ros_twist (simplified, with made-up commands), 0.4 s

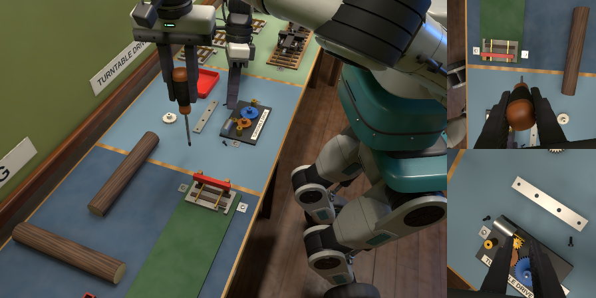R 419 -79 869, 10 26 -96, 4 -96 -26, 24. L 520 119 1055, 0 0 -100, 98 -18 0, 29. Base. Camera 450 640 1455, -1 -68 -73, -100 3 -2

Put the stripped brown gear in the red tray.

right_twist: {linear: {x: -0.044, y: 0.039, z: 0.011}, angular: {x: -0.46, y: -0.15, z: 1.44}}
right_gripper: {position: 0.024}
left_twist: {linear: {x: 0.000, y: 0.000, z: 0.000}, angular: {x: 0.00, y: 0.00, z: 0.00}}
left_gripper: {position: 0.000}
cmd_vel: {linear: {x: 0.000, y: 0.000}, angular: {z: 0.000}}
